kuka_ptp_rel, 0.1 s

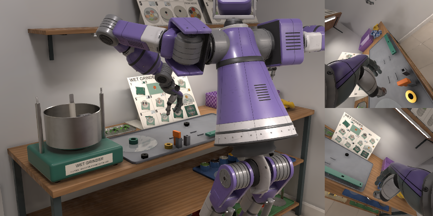R joints 98 106 -81 121 86 -50 9, 378 -424 292, 0 0 -100, 99 15 0, 16, tips 15 31 124, 23 62 126, 7 62 125, -10 40 66. L joints -51 135 36 135 17 -36 65, 379 104 169, 21 12 -97, -49 87 0, 43, tips 15 -17 124, 24 -76 125, 7 -76 125, -10 -40 66. Torso joints 480. Base. Camera -1098 742 610, 90 -36 -26, -37 -93 0

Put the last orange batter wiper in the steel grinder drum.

L: PTP_REL {A1 -1.58, A2 0.05, A3 -0.30, A4 0.19, A5 -2.38, A6 0.64, A7 -1.24}
L: GRIP(43.5)
